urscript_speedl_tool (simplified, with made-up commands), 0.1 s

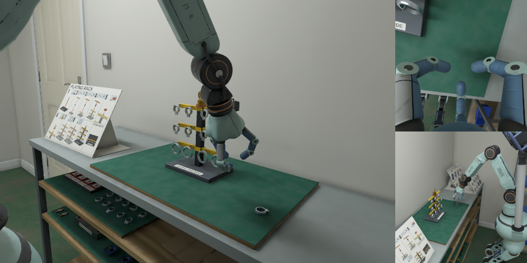R 101 227 647, 29 92 28, 57 7 -82, 39, tips 0 -28 133, 24 14 132, -24 14 132. Base. Camera 356, 1 23 97, 100 -4 0

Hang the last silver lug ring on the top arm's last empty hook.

speedl(in_tool([0.049, 0.131, 0.099, -0.17, -0.66, 1.74]), a=5)
rq_move(184)
set_thumb([0.000, 0.000, 0.000])
set_index([0.000, 0.000, 0.000])
set_middle([0.000, 0.000, 0.000])
set_base([0.000, 0.000, 0.00])
